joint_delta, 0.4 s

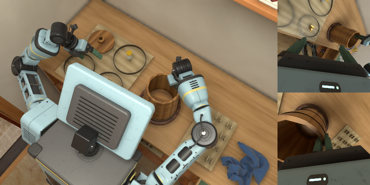R joints 121 18 -105 74 -75 86 3, 555 -107 1100, 4 -4 -100, 77 -64 5, 10. L joints 77 66 -24 118 105 -103 71, 393 310 1217, 25 -42 -87, 26 -84 48, 110. Torso joints 491. Base. Camera 22 -234 2292, 30 21 -93, 57 -82 0

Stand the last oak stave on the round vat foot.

R499498499499499500501526 B500500500
